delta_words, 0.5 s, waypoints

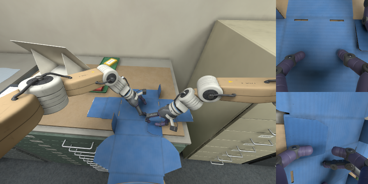R 69 515 272, -57 82 0, -82 -57 0, 32, tips 0 -24 130, 0 24 131. L 41 523 371, 58 82 1, 1 0 -100, 62, tips 0 38 145, 0 -40 146. Base. Head 0 46. Camera 552, 0 72 69, 100 0 0

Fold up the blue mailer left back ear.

R right 41 up 25 near 18 tipaway 6 cw 3 tipright 10 open 1t500499501i500501500 L left 1 down 6 near 2 tipleft 1 open 8t500505501i500497501 B500500500 E499500
